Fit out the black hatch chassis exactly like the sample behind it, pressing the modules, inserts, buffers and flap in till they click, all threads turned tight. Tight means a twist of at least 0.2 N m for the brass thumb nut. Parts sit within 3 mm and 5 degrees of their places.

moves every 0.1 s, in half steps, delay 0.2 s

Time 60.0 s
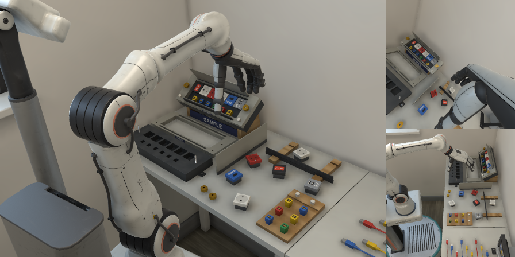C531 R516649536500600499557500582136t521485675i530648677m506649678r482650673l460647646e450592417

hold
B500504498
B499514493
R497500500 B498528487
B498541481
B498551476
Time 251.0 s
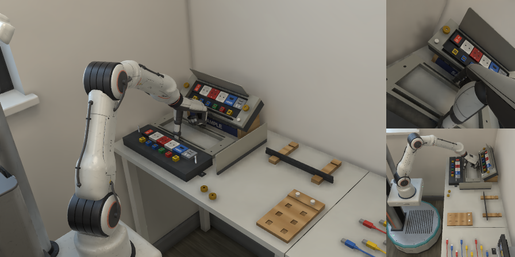C531 R476728620501600499571500571092t521488676i521641678m509562597r486557587l470557578e430614506

Rm500500496r500501496l500501497
Rm500500496r499501496l500501497
hold
R500492494505500494500m500502498r499502498l500501498
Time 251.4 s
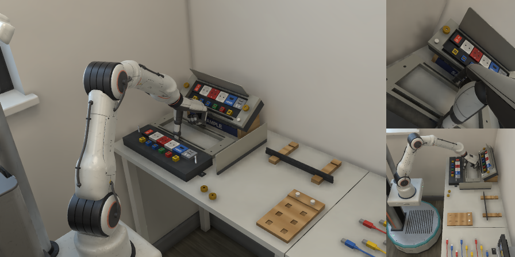C531 R476728620500600499571500571092t521488676i521641678m509562592r486559582l469559574e430614506

R498482493512500486500
R494472492519500482500
R492464491519500482500
R492458491517500483500
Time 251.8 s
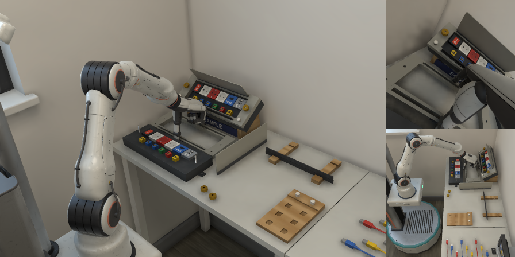C531 R476725620509599507570489570093t521488676i521641678m509564590r485560580l469560572e428612502

R492460491515500486500
R491468492511500491500
R495474493505500494500
R495478493
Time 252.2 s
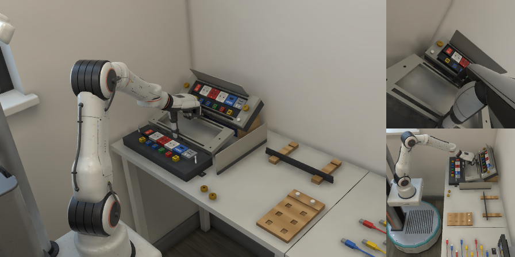C531 R475717619519596518568474568093t521488676i521641678m509564590r485560580l469560572e425608496

R494478492
R492478491497500503500
R491480486495500506500
R485480481491500508500t502536499i503464498m500500499r500501499
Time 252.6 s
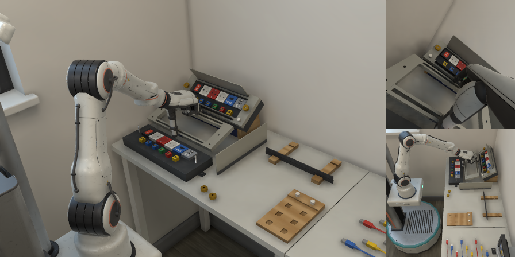C531 R474713618520596519568473568068t521506680i521625681m509564590r485560580l469560572e424607493

R479476476488500511500t503532488i505464485
R471470467486500517500t499517496i499489498m499498516r500497514l501496512
R477480472488500514500t498503499i497502502
Rt498494502r500498511
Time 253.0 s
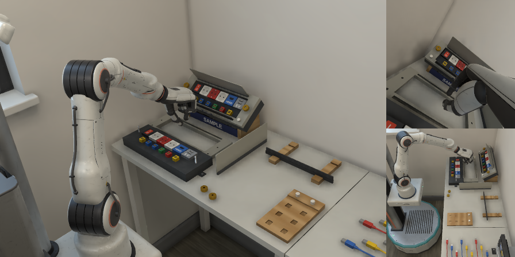C531 R469708613512599510570484570000t523556674i525574673m509562593r486559583l469558575e423605488

Rt500500501i500498501
Rm500500501
Rt500505500i501494500
Rt500505500i501494500
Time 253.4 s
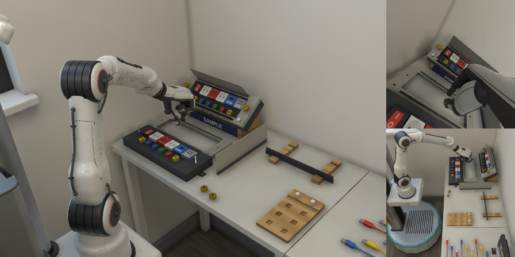C531 R467708611509599508570488570000t522554677i523580678m508562605r486557594l469556584e422605487

Rt500504500
Rt500508498i501490497m500500499r500500499
Rt502525490i504474489m500500496r500501496l501500497
Rt502520493i504480492m501499495r500500496l502501496
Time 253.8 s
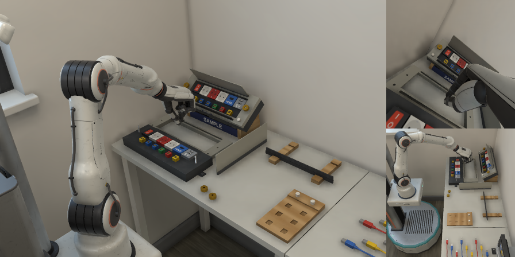C531 R467708611509599508570488570000t521557677i524575679m508562605r486557594l469556584e422605487

Rt501511496i500488496m501500495r500500496l502501496
R506498500502512501500t499507497i498491497m500500498l501500499
R518496507505534507500t499496499i499502499m500500502r500500501l501500502
R525500511508552509500t500485500i498516500m500500505r500500503l500499502
